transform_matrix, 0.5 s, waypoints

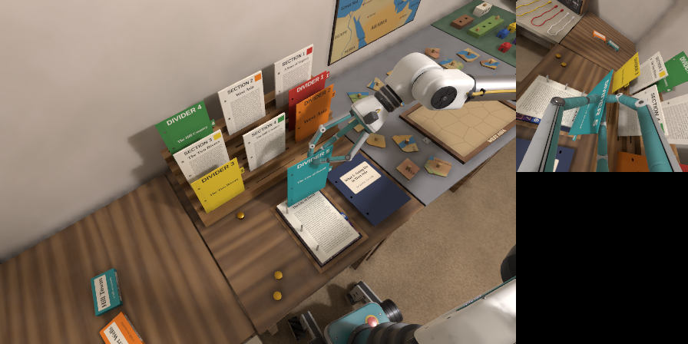R 481 16 989, 6 78 -62, 100 1 10, 4, tips 0 -9 199, 6 5 200, -6 5 199. Base. Camera 125 276 1607, 52 -15 -84, -41 -91 -9
matrix: -0.078 0.995 0.056 0.481 0.622 0.005 0.783 0.016 0.779 0.096 -0.620 0.989; gripper: 0.004; thumb: 0.000 -0.009 0.199; index: 0.006 0.005 0.200; middle: -0.006 0.005 0.199
base: 0.000 0.000 0.000

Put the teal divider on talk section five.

matrix: -0.040 0.999 -0.018 0.481 0.060 0.021 0.998 0.003 0.997 0.038 -0.061 0.908; gripper: 0.003; index: 0.006 0.005 0.199
